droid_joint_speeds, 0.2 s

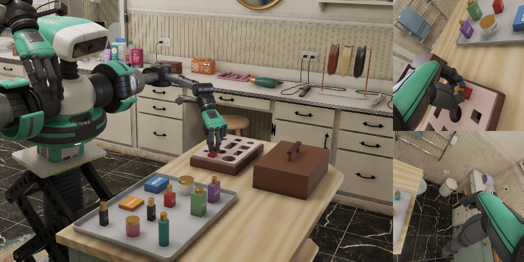R joints 134 62 -71 90 -98 111 -145, 464 -354 429, 0 0 -100, 98 -21 0, 96, tips 15 -12 123, 21 106 124, 4 106 125, -13 107 122, -28 104 102. L joints 108 105 -98 129 91 -51 -8, 417 338 79, 7 1 -100, -86 50 -6, 9, tips 15 -36 124, 24 -58 125, 5 -61 125, -10 -43 56, -22 -42 51. Torso joints 210. Base. Camera 1370 -953 691, -59 74 -32, 78 63 1

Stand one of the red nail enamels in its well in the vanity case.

[0.00, 0.00, 0.00, 0.00, 0.00, 0.00, 0.00, 0.00, 0.000, 0.000, 0.000, 0.000, 0.000, 0.000, 0.000, 0.000, 0.000, 0.000, 0.000, 0.000, 0.000, 0.000, 0.000, 0.00, 0.00, 0.00, 0.00, 0.00, 0.00, 0.00, 0.86, 0.000, 0.017, 0.001, 0.001, -0.020, 0.001, 0.000, -0.015, 0.001, 0.000, 0.000, 0.000, 0.000, 0.000, 0.000, 0.000, 0.000, 0.000, 0.00]
